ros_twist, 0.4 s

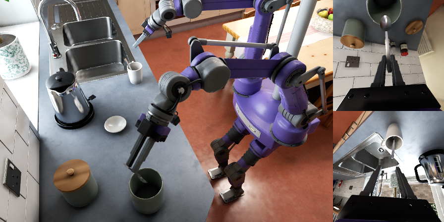R 507 -371 233, 51 -40 -76, 62 78 0, 42. L 699 306 281, 62 34 -70, -48 88 0, 12. Camera 722 641 839, -23 -64 -73, -94 34 -1

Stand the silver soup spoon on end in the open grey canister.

right_twist: {linear: {x: 0.000, y: 0.000, z: 0.000}, angular: {x: 0.00, y: 0.00, z: 0.00}}
right_gripper: {position: 0.042}
left_twist: {linear: {x: 0.001, y: 0.001, z: -0.042}, angular: {x: 0.00, y: 0.00, z: 0.00}}
left_gripper: {position: 0.000}
